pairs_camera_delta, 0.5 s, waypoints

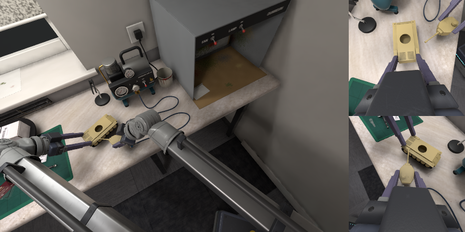R -224 95 630, -62 32 71, 13 -86 50, 40. L -374 96 660, 47 -3 88, 76 52 -38, 51. Camera 646, -8 -51 -85

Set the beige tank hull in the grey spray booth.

R: position x=+67 y=-52 z=+11 rotation rx=-0.2 ry=-6.4 rz=-3.9 grip=-8 | L: position x=+107 y=-19 z=+4 rotation rx=+0.8 ry=+9.6 rz=+17.4 grip=-8
